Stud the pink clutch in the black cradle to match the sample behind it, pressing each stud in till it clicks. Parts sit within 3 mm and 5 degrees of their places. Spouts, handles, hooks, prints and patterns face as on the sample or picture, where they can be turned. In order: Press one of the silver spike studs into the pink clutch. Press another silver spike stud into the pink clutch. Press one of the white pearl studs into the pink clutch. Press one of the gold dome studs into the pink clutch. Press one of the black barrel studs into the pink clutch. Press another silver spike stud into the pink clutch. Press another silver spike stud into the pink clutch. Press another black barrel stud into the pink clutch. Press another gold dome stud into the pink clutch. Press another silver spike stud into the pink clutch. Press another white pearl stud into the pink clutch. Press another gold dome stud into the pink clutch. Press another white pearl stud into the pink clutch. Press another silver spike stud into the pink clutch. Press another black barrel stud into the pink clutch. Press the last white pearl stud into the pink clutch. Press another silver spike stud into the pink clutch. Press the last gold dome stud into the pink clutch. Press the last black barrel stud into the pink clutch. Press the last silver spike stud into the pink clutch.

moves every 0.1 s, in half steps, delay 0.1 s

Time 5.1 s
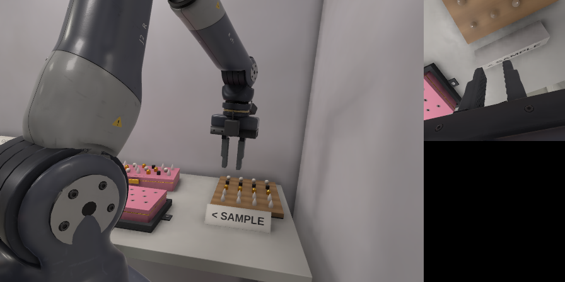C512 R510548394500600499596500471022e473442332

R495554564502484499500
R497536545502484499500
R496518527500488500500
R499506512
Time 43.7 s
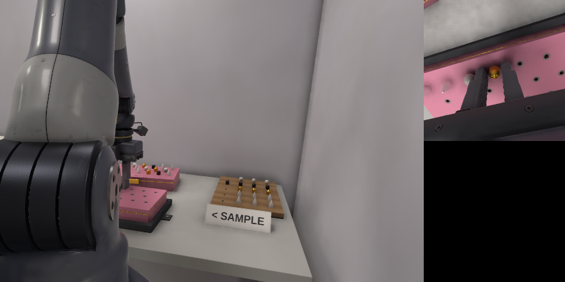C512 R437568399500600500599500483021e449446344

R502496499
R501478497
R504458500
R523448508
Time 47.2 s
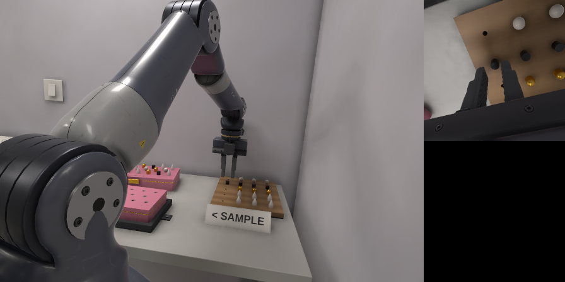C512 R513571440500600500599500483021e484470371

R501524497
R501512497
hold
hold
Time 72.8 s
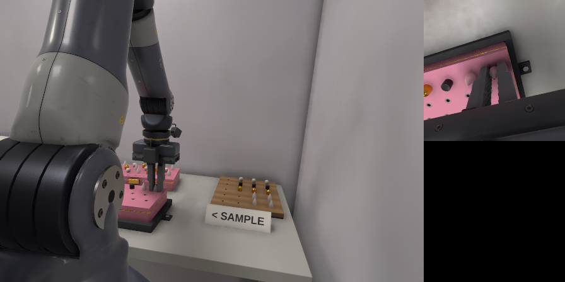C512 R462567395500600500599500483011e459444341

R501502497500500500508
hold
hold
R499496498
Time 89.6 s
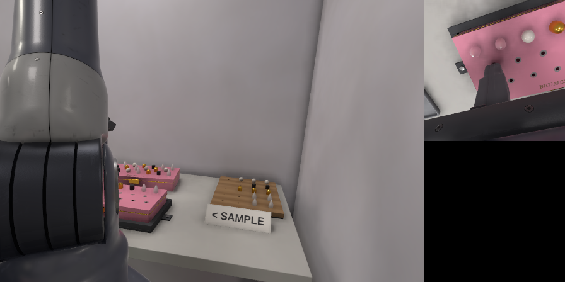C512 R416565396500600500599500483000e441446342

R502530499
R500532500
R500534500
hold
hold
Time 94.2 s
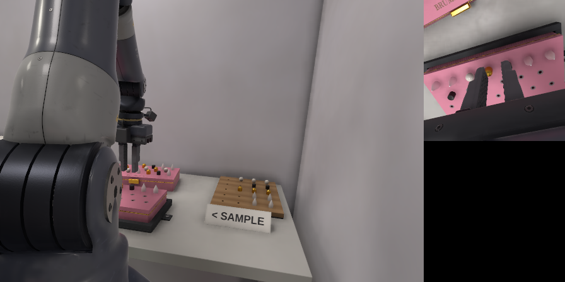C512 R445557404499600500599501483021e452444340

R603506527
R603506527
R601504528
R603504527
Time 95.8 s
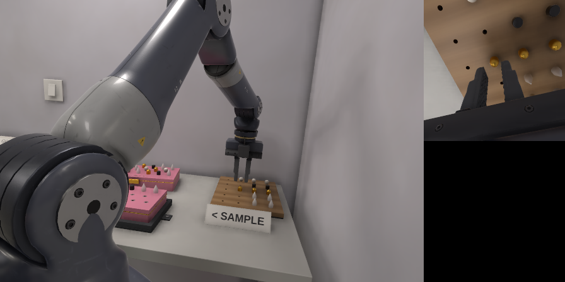C512 R523568427499600500599501483021e488464364

hold
hold
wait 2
R496498497
hold
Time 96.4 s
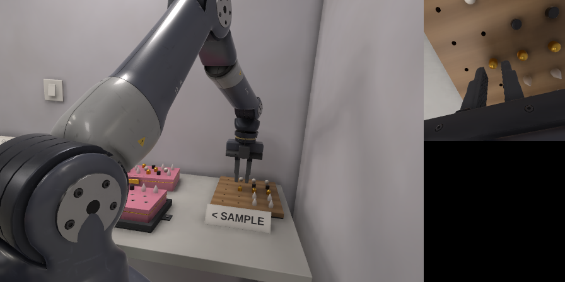C512 R523568427500600500599500483021e489465364

R498498496
hold
hold
R499514498
R499530498
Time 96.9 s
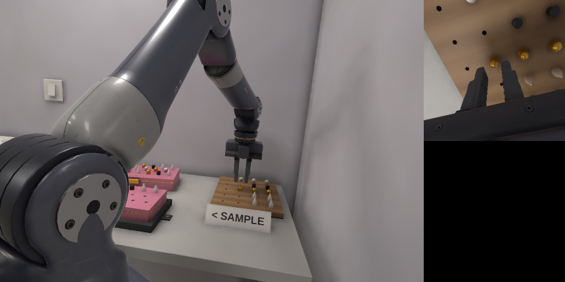C512 R522568427500600500599500483021e488465364

R499532498
R499524498
R499514498
hold
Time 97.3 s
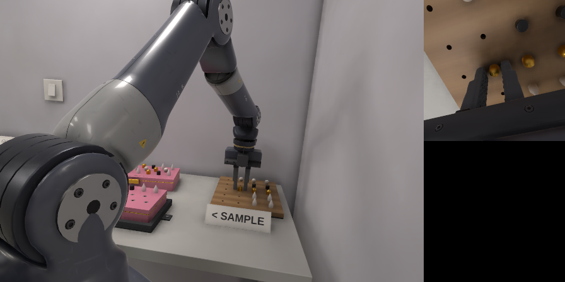C512 R522575427500600500599500483021e490467366

R501498497
R501498497500500500479
hold
hold
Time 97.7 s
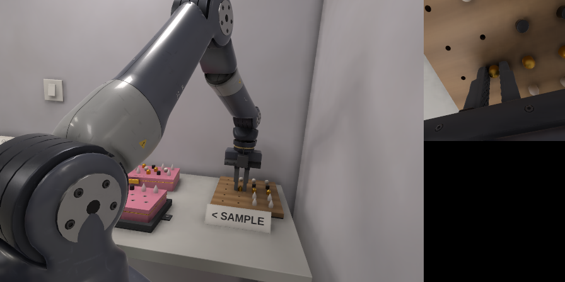C512 R522575427500600500599500483013e490468366

hold
R499494498
R499476498
R498454496
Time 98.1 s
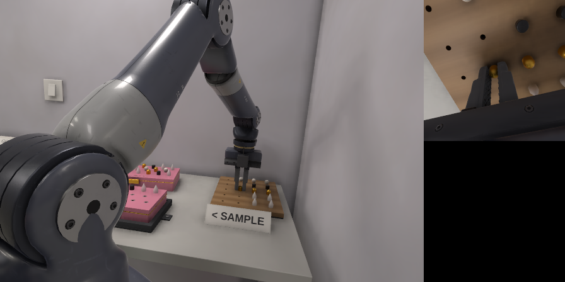C512 R522574427500600500599500483012e490467366

R487428493
R471414488
R441436479
R413466469
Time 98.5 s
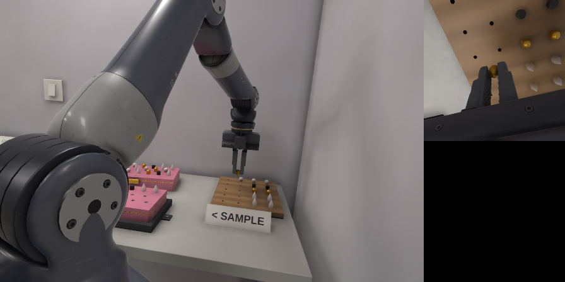C512 R518559425500600500599500483012e485461361

R398488466
R395494465
R395498465
R395498465
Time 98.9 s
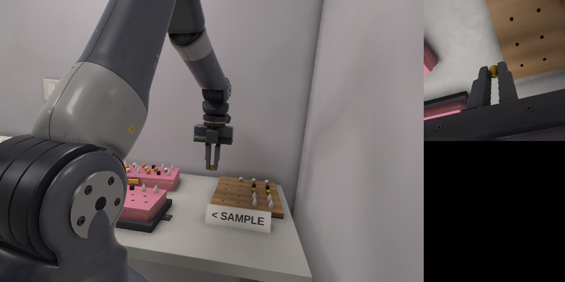C512 R496557418500600500599500483012e474452353

R395500465
R397500464
R397498464
R395498465
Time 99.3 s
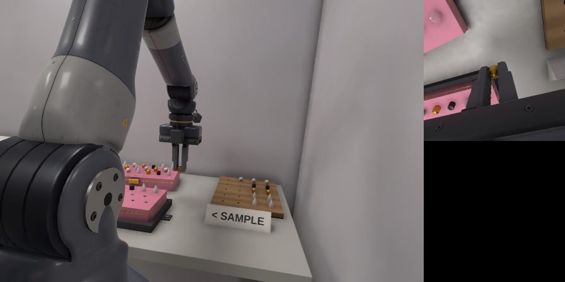C512 R473557410500600500599500483012e464446346

R395498465
R394498463
R397498464
R398500466
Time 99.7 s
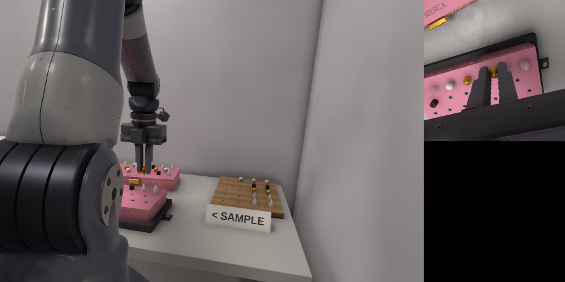C512 R449557402501600500599499483012e455443339

R398500466
R401502467
R422510473
R452516482
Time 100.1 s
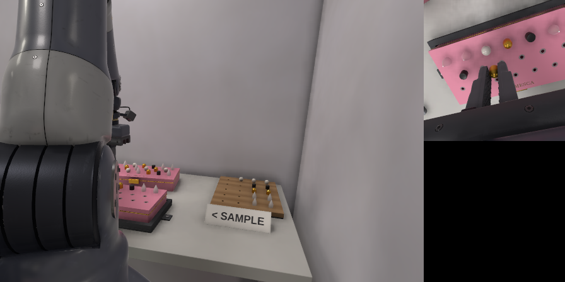C512 R428557395501600500599499483012e448442335

R478516493
R495512498
hold
hold
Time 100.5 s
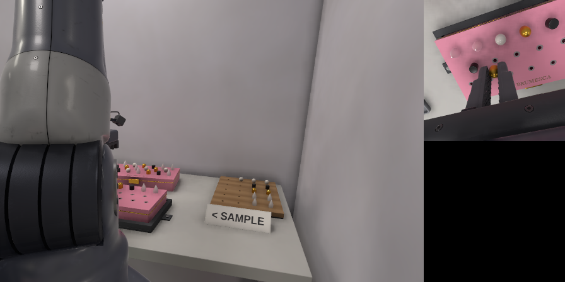C512 R423561394500600500599500483012e445443337

hold
hold
R502500499
R504500500
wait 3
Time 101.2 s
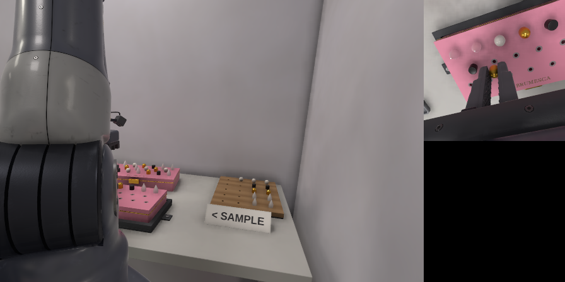C512 R424561394500600500599500483012e445443337

R502510499
R502522499
R502524499
R502522499
R502520499
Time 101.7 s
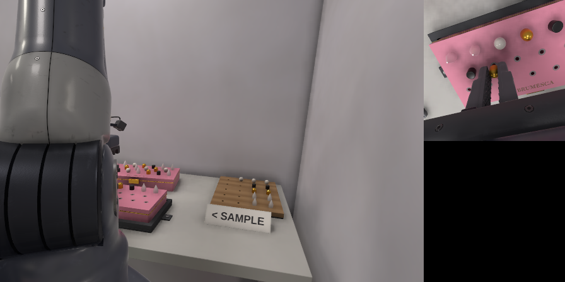C512 R424565394500600500599500483012e444445340

R501518497
R501518497
R501522497
R501524497
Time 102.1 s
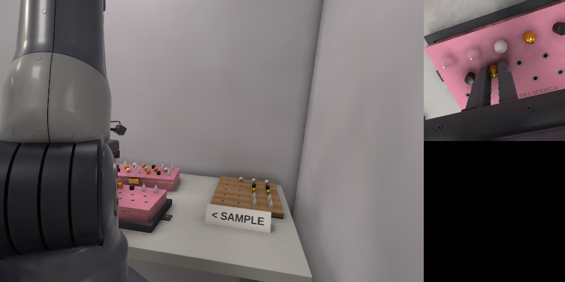C512 R424567394500600501599500483012e444445342

R501518497
R501508497
R501498497
R501494497
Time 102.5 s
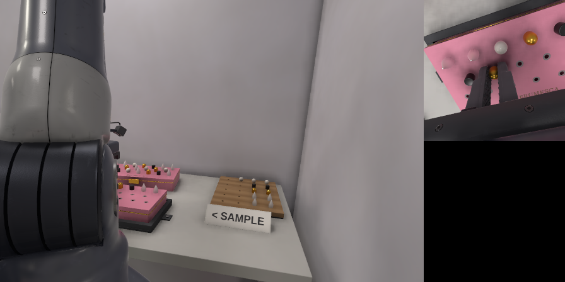C512 R424568394500600500599500483012e444446342

hold
R502496499
hold
hold
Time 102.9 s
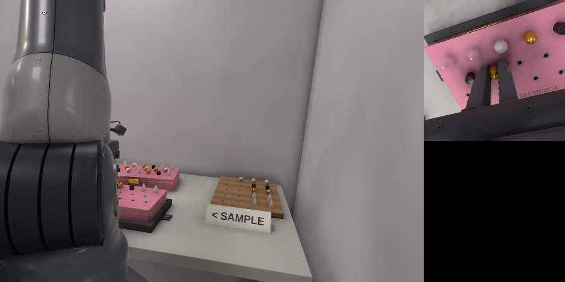C512 R424567394500600500599500483012e444445342

R502492499
R502488499
R501490497
R501498497
R502504499
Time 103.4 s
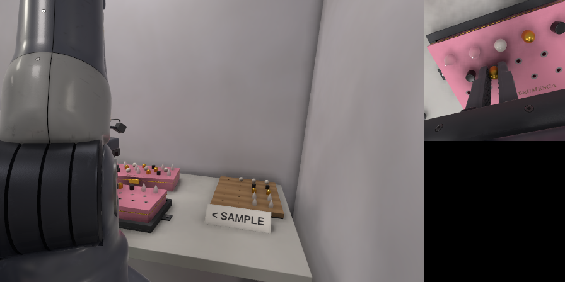C512 R424566394500600500599500483012e444445341

R502510499
R502510499
R502508499500500500510
R502502499500500500507
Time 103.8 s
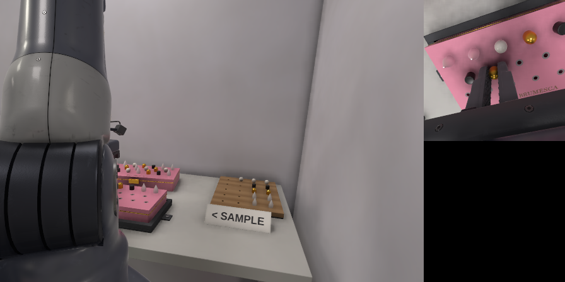C512 R424567394500600500599500483012e444445342

hold
R501498497
R501496497
R501482497
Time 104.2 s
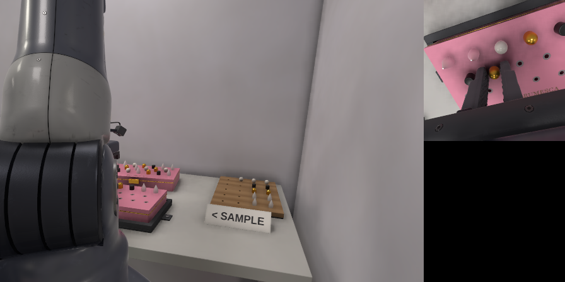C512 R424568394500600500599500483019e444446342

R502468499
R502474499
hold
hold
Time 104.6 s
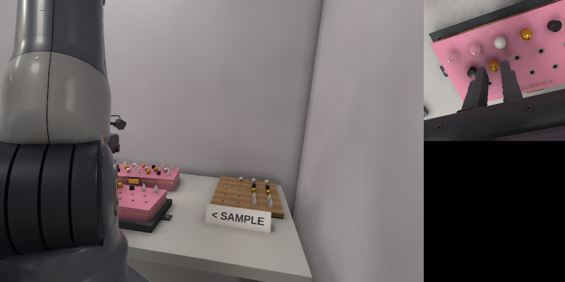C512 R424563394500600500599500483019e445444339

R502500499500500500481
hold
hold
hold
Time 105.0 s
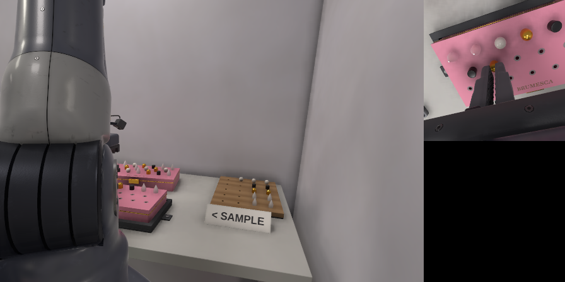C512 R424563394500600500599500483001e445444339

R501500497
R501506497
R502514499
R502518499
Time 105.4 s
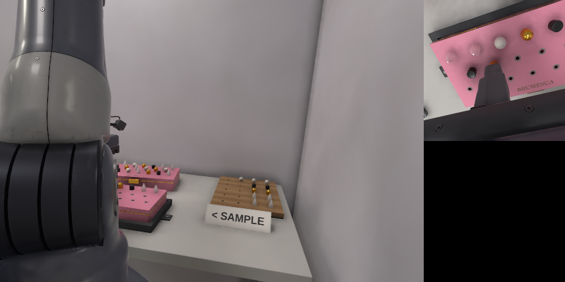C512 R424564394500600500599500483000e445444339

R502524499
R504530498
R502532499
hold
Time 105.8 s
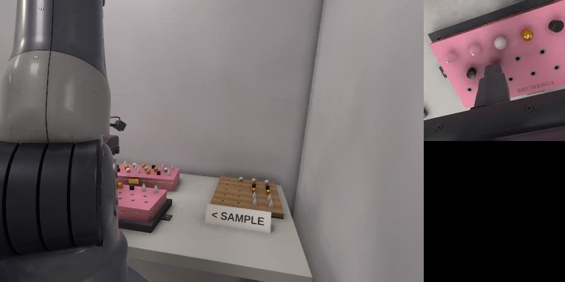C512 R424564394500600501599500483000e444444340

R502534499
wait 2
R502514499498500501500
R502496499498500501520
R502494499
R502494499
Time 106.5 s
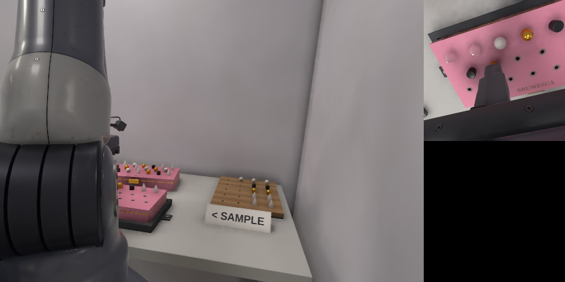C512 R424564394500600500599500483000e445444339

hold
hold
hold
R502502499
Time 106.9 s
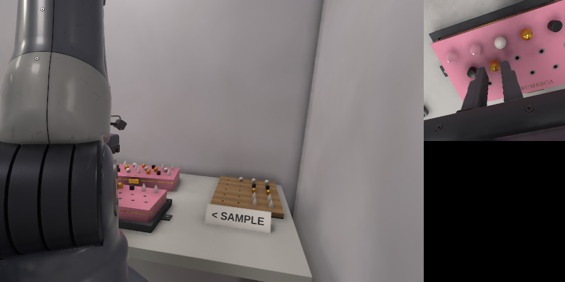C512 R424563394500600500599500483020e445444339

R502510499
R502518499
R502518499
R502512499
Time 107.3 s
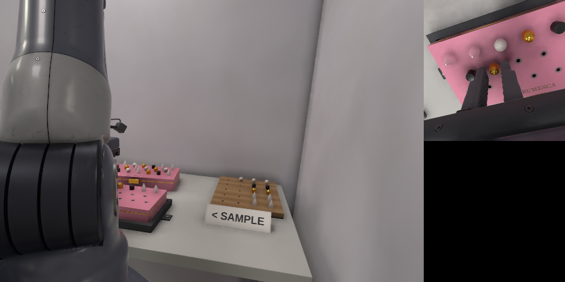C512 R424566394500600500599500483020e444445340

hold
R501500497
R501500497500500500480
hold
hold
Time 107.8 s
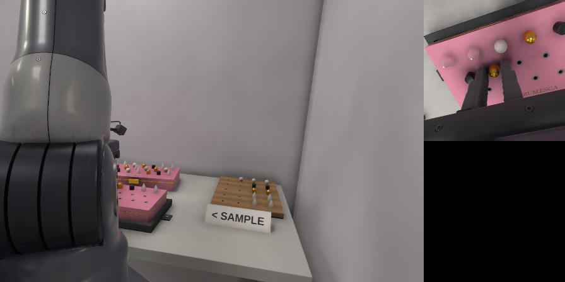C512 R424567394500600500599500483020e444445342

hold
hold
R502496499
R502492499
hold
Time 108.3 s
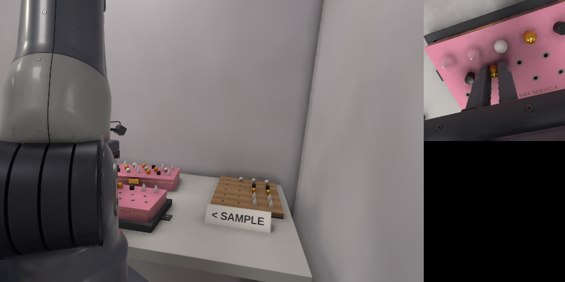C512 R424567394500600500599500483012e444445342

hold
hold
R502500499
R502502499500500500510
R501500497500500500509
